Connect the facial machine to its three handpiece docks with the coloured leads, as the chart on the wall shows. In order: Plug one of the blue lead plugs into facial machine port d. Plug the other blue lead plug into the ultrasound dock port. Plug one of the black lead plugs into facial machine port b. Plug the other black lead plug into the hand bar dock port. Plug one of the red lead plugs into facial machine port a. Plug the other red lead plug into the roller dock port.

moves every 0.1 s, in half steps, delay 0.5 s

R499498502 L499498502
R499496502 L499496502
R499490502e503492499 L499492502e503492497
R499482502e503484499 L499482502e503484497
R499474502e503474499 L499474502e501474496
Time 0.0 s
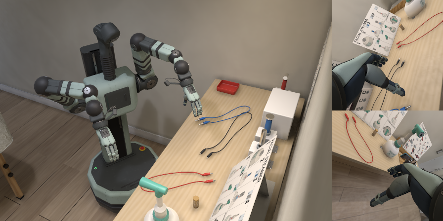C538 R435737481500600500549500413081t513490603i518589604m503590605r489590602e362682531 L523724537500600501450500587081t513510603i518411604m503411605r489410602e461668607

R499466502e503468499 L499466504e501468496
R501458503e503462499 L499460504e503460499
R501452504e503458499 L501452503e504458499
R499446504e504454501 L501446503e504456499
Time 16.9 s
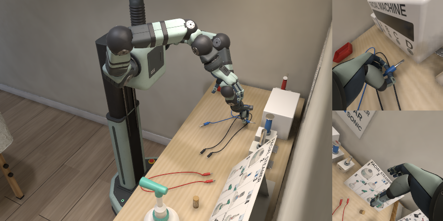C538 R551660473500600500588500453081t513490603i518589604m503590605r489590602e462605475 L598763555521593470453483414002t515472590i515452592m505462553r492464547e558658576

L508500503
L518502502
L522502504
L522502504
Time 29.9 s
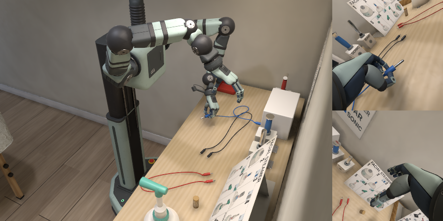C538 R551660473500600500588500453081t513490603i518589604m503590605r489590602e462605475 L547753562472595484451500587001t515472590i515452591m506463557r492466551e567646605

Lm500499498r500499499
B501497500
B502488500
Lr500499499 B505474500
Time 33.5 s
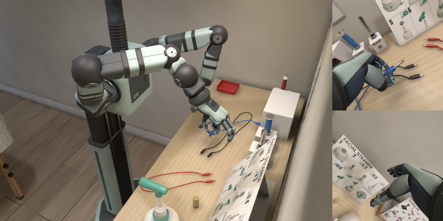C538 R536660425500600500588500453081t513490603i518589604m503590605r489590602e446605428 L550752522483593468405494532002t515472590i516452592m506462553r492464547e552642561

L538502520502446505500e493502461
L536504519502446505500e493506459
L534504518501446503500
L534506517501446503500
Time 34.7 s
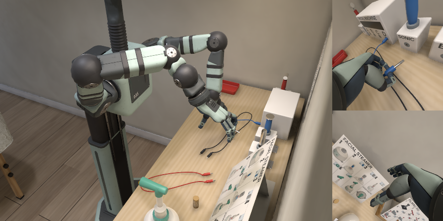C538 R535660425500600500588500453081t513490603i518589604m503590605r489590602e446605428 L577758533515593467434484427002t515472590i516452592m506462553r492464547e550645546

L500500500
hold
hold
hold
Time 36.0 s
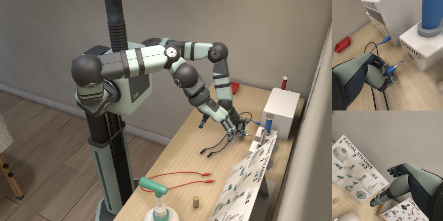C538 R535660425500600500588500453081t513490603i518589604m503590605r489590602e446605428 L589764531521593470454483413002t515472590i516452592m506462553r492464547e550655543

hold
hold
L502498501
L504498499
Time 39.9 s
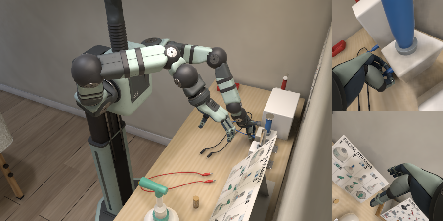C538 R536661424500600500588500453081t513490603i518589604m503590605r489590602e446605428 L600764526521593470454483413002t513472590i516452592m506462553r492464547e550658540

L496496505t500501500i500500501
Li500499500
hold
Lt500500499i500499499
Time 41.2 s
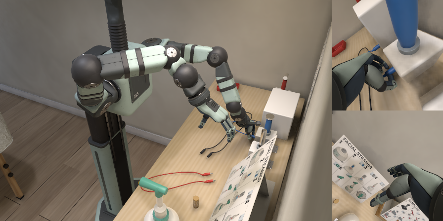C538 R535660425500600500588500453081t513490603i518589604m503590605r489590602e446605428 L599764527521593470454483413015t513481590i514443591m506464557r492465550e550658541

L440458502501534496500
L452480498501546496500
L457492495501552496500
L454496492502554494500
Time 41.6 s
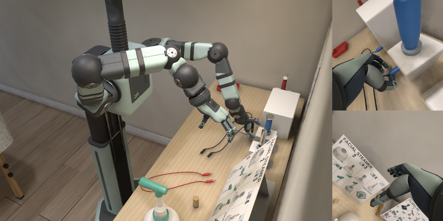C538 R536660425500600500588500453081t513490603i518589604m503590605r489590602e446605428 L595757528520593470451483415014t514479591i514442592m506464562r492466555e550648544

L449500488502554494500
L446500489502554494500
L445500489502552494500
L445502487501552496500
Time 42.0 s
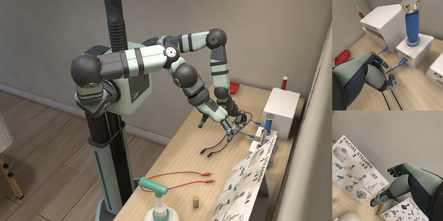C538 R535660425500600500588500453081t513490603i518589604m503590605r489590602e446605428 L583749528514593466429485431013t514479591i514442592m506464562r492466555e548638548

L447502487501554496500
L449502488501554496500
L451504489502554494500
L453506489502554494500
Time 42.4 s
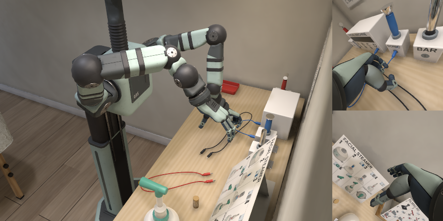C538 R536660425500600500588500453081t513490603i518589604m503590605r489590602e446605428 L573749526504593464407490464013t514478591i514442592m506464562r492466555e548636550

L453508489502554494500
L453512489499554496500e514534533
L441530485498556495500e520558528
L434546483498554495500e519578513
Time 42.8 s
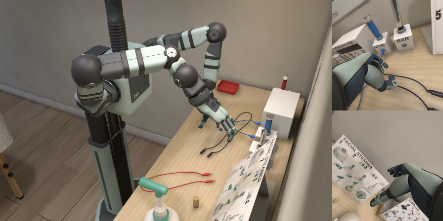C538 R535660425500600500588500453081t513490603i518589604m503590605r489590602e446605428 L561750523493594466400493501013t514478591i514442592m506464562r492466555e549637555

L443548486498544495500
L459538490497532497500
L477522494498520499500
L490510499
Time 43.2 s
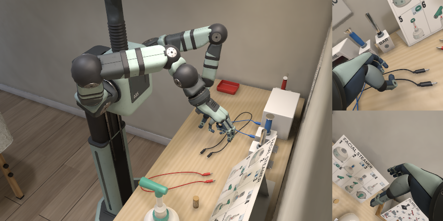C538 R535660425500600500588500453081t513490603i518589604m503590605r489590602e446605428 L551753521484594471408497539013t514478591i514442592m506464562r492466555e552644560

hold
L497500501
hold
hold
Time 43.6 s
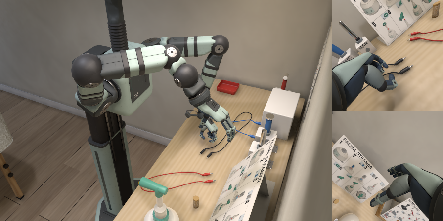C538 R536660425500600500588500453081t513490603i518589604m503590605r489590602e446605428 L541762518479595475423500564013t514478591i514442592m506464562r492466555e554656560

L489520477
L481540457500502500500
L483544464
L491534484
L495524496
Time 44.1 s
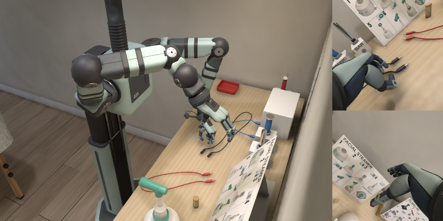C538 R535660425500600500588500453081t513490603i518589604m503590605r489590602e446605428 L540762518479594475424500565013t514478591i514442592m506464562r492466555e554657560

L497516501
hold
L499502504
hold
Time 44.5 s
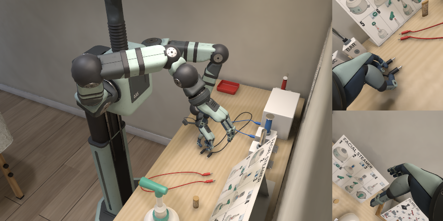C538 R536660424500600500588500453081t513490603i518589604m503590605r489590602e446605428 L538770512478594475425500566013t514478591i514442592m506464562r492466555e554665554

hold
hold
L499498504t500498500i500503500
L499494504t500496500i500505500
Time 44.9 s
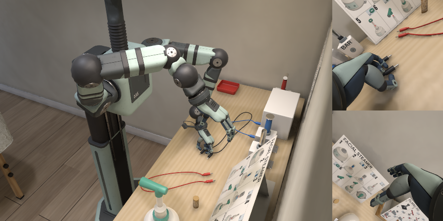C538 R535660425500600500588500453081t513490603i518589604m503590605r489590602e446605428 L537772511478594475425500566012t514478590i514443591m506464562r492466555e553667553

L499494502
Lt500497500i500505500
Lt500498500i500505500
Lt500498500i500505500
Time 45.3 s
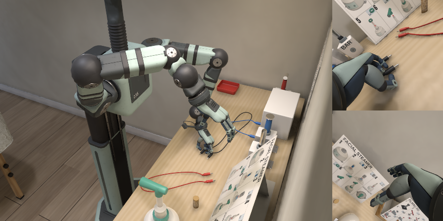C538 R535660425500600500588500453081t513490603i518589604m503590605r489590602e446605428 L537772511478594475425500566012t514478590i514443591m506464562r492466555e553667553

Lt500498500i500505500
Lt500497500i501505500
L497494501t501498498i501504498
L497488501t502488493i503512492m500500498r500500498
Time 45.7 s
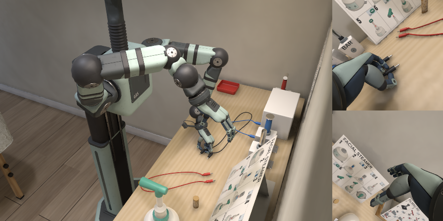C538 R536660425500600500588500453081t513490603i518589604m503590605r489590602e446605428 L537772512478594475425500566006t514474591i515448592m506464562r492466555e553666554

L499472502500496500500t503480486i504518484m500500497
L502454505500490500500t503478485i505520483r500500497
L515438518502480501500t503476484i506522482m500500497
L531434537501470503500t502480488i504519486m500500497r500500498
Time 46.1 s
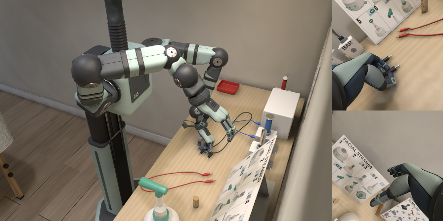C538 R536660425500600500588500453081t513490603i518589604m503590605r489590602e446605428 L537772511478594475425500566002t514473591i515453592m506464562r492466555e553666554

L548450556499458504500t501484491i503516489r500500498
L560476568498450506500t501489494i503512492m500500497r500500498
L570490578498446506500r500500498
L577496583501446504500m500500498r500500498
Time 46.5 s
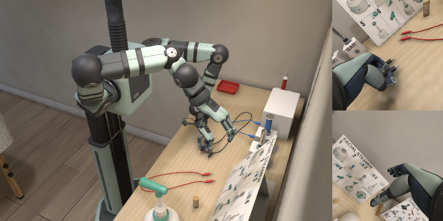C538 R536660425500600500588500453081t513490603i518589604m503590605r489590602e446605428 L538765512479594474421500562001t515472590i516453592m506464559r492466553e554657556

L576496585501444504500
L577496583498444506500t501487493i503513491m500499498r500499498
L576496585498444506500t501488494i503512492
L576496585501446504500
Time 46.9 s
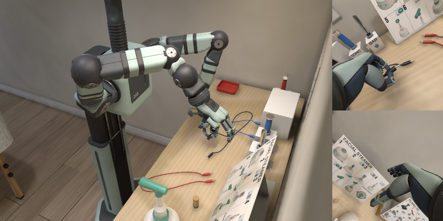C538 R535660425500600500588500453081t513490603i518589604m503590605r489590602e446605428 L549756524485594468406497534001t515472591i515453592m506464556r492466550e554647567

L577496583501444504500t501486493i503514491r500499499
L575496582500444506500t502483491i504516489
L577494583500444506500t502481489i504518487r499499499
L575494582501444504500t502479486i505519484
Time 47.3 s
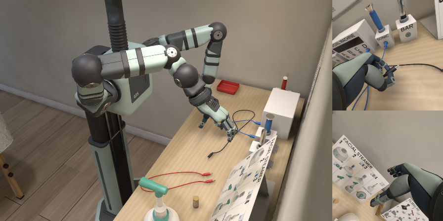C538 R536660425500600500588500453081t513490603i518589604m503590605r489590602e446605428 L567756541495593464400492494001t515472590i515453592m506463553r492466548e552642575

L572498577501444504500t503477485i506521482
L571504570499446504500t503476484i506522481
L576516561499452504500
L577530553499458504500t502478485i505521482
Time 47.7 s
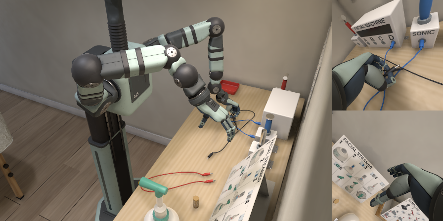C538 R536660425500600500588500453081t513490603i518589604m503590605r489590602e446605428 L584755559505593463411488456001t515472591i515454592m506463553r492465547e551640580

L566536534499468502500t502482488i505518486m500499499
L547536517500480500500t502480486i505520483
L525522507500490500500t503478484i506521481
L509508503t503477483i506522480
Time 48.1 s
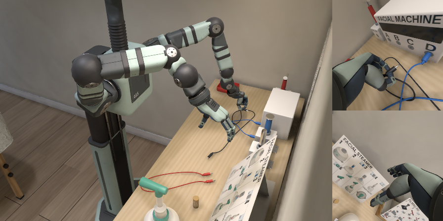C538 R536660425500600500588500453081t513490603i518589604m503590605r489590602e446605428 L600756575516593467436484425001t515472591i515453592m506463553r491464546e552645581

L500498500501498498500t502480487i505519484r500499500
Lt501484491i504516488m500500499r500499499
Lt500489494i503512492
hold
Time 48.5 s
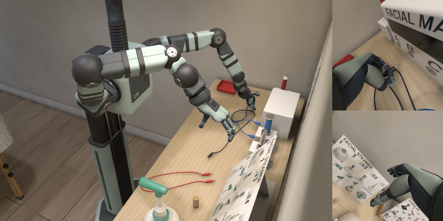C538 R536660425500600500588500453081t513490603i518589604m503590605r489590602e446605428 L614764581520593470453482414002t515472591i515453592m506462552r491464546e554656578

Lm500500501r500500501
hold
hold
hold
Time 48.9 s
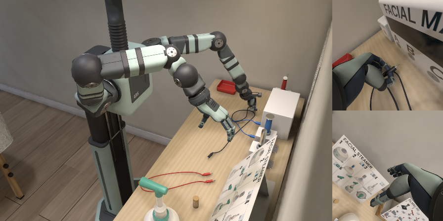C538 R535660425500600500588500453081t513490603i518589604m503590605r489590602e446605428 L614764581521593470454483413002t515472591i515453593m506462551r491463546e554657577

hold
L498496499
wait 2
L496498499
hold
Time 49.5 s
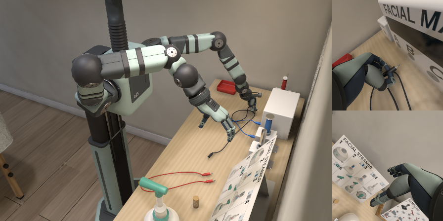C538 R536660425500600500588500453081t513490603i518589604m503590605r489590602e446605428 L614764581521593470454483413002t515472591i515453592m506462552r491463547e554657577

L501498496
L511496493
L517496489
L517498487
L514498490
L508496496
L503496499
hold
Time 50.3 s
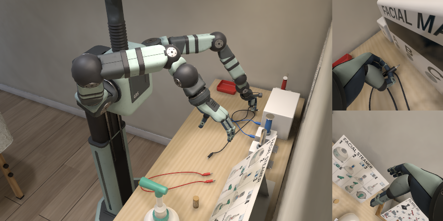C538 R536660425500600500588500453081t513490603i518589604m503590605r489590602e446605428 L616764580521593470454483413002t515472591i515453592m506462552r491463547e554658576

hold
hold
L505498498
L511498493
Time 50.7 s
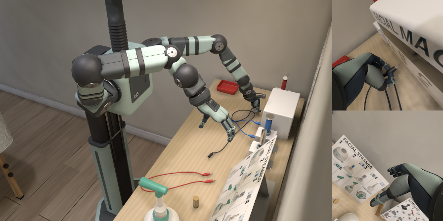C538 R536660425500600500588500453081t513490603i518589604m503590605r489590602e446605428 L619764578521593470454483413002t515472591i515453592m506462552r491463547e555659574

L511498493
L508498494
L506498496
L506496496
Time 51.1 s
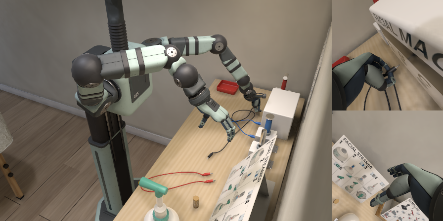C538 R536660425500600500588500453081t513490603i518589604m503590605r489590602e446605428 L620764578521593470454483413002t515472591i515453592m506462552r491463547e555660574

hold
hold
Lt501486492i503514489
Lt501488493i503513490
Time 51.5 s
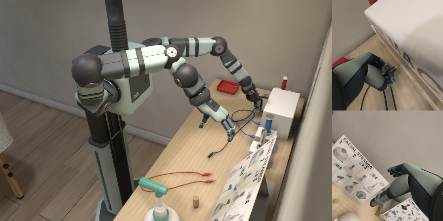C538 R536660425500600500588500453081t513490603i518589604m503590605r489590602e446605428 L622764577521593470454483413002t515472591i515453592m506462552r491463547e555661572

Lt501485491i503515488
L498498499t502483490i504517486
Lt502481488i504519484
Lt502481489i504518485
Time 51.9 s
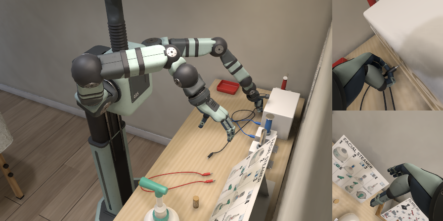C538 R536660425500600500588500453081t513490603i518589604m503590605r489590602e446605428 L622764577521593470454483413002t514472591i515453592m506462552r491463547e555662572

L501498498t501485492i503515489
L503498497t501489495i503512492
L506498494t501487493i503514490
L508498490t502485491i504516488
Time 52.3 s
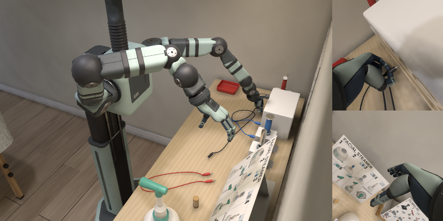C538 R536660425500600500588500453081t513490603i518589604m503590605r489590602e446605428 L623764577521593470454483413002t514472591i516454592m506462552r491463547e555662572

L510498489t503482490i504518486
L511498487t503480488i505519484
L512496485t504478486i506521482
L515496482t505477485i506522480
